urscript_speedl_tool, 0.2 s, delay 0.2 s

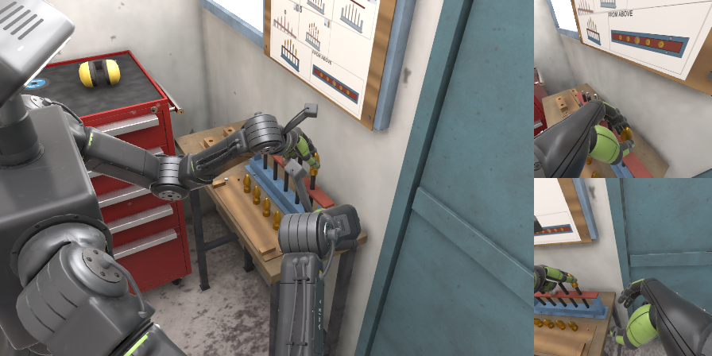R 114 579 610, -22 74 64, 95 0 32, 40, tips 15 19 124, 24 75 125, 6 74 125, -10 40 66, -22 39 60. L 119 600 845, 60 80 6, 9 1 -100, 15, tips 19 -32 124, 24 -63 125, 7 -62 124, -10 -43 56, -22 -41 51. Base. Camera 818, 1 61 79, 100 -1 0

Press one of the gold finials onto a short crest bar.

speedl(in_tool([0.000, 0.000, 0.000, 0.00, 0.00, 0.00]), a=5) # right
rq_move(146) # right
set_thumb([0.000, 0.000, 0.000]) # right
set_index([0.000, 0.000, 0.000]) # right
set_middle([0.000, 0.000, 0.000]) # right
set_ring([0.000, 0.000, 0.000]) # right
set_little([0.000, 0.000, 0.000]) # right
speedl(in_tool([-0.023, 0.004, 0.025, 0.00, 0.00, 0.00]), a=5) # left
rq_move(254) # left
set_thumb([0.000, 0.000, 0.000]) # left
set_index([0.000, 0.000, 0.000]) # left
set_middle([0.000, 0.000, 0.000]) # left
set_ring([0.000, 0.000, 0.000]) # left
set_little([0.000, 0.000, 0.000]) # left
set_base([0.000, 0.000, 0.00])
